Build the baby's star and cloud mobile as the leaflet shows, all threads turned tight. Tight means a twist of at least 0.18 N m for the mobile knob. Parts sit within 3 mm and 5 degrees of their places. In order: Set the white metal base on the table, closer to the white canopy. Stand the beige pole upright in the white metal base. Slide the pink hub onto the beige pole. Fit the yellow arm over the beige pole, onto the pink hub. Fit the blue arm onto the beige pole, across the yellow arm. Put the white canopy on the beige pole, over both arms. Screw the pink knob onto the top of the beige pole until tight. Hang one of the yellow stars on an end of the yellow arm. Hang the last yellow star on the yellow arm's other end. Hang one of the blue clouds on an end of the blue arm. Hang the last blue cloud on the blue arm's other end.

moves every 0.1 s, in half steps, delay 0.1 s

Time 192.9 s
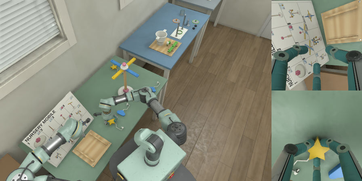C552 R445817427500600500539500592031t500487648i514509649m464521647e514748439 L406752373475591534590534474046t500531647i527485647m473484647e385693293

Rt500510494i495496498m503498499
Rt500508495
Rt500507495m504497499
R504496500t500506495
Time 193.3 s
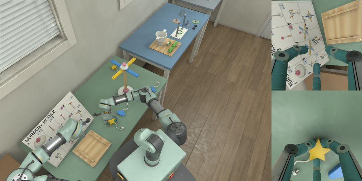C552 R445817427500600501539500592031t500488647i514510649m464521647e514748439 L406752373475591534590534474046t500531647i527485647m473484647e385693293

R504486500
R504460501
R507432503499502502500t500500502
R515408510500508504500t500503501
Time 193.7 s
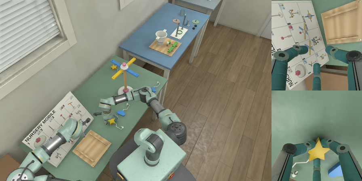C552 R445814427500600500539500592031t500489645i515510649m464521647e515745440 L406752374475591534590534474046t500531647i527485647m473484647e385693293

R526402521504516506500t500506500
R539416532507526511500t500507499
R549436540508534514500t500507498
R555458546508540518500t500506497
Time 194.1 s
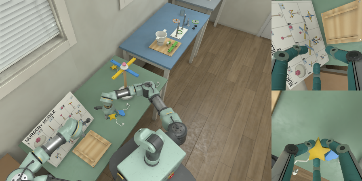C552 R450799431495600503549499587032t500488648i515510649m464521647e523737445 L406752373475591534590534474046t500531647i527485647m473484647e385693293

R556470549508542520500
R556480549508542520500e582516516
R556486549508542520500e581520511 L503498499
R555490548505542521500e581522507
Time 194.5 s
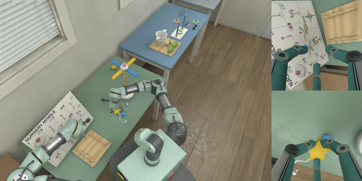C552 R459794440485598510569503572032t500489648i514510649m464521647e538738448 L406752374475591534590534474046t500531647i527485647m473484647e385693293

R554492550504542523500e582522503
R552494549504540523500e585524500
R553494547504540525500
R551494547502540524500
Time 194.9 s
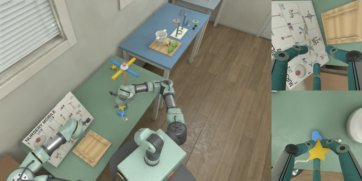C552 R468793449476595518584512553032t500489648i514510649m464521647e553742449 L406752374475591534590534474046t500531647i527485647m473484647e385693293

R549494546499540525500
R547496545499540525500
R547496545498538527500
R545494545498538527500
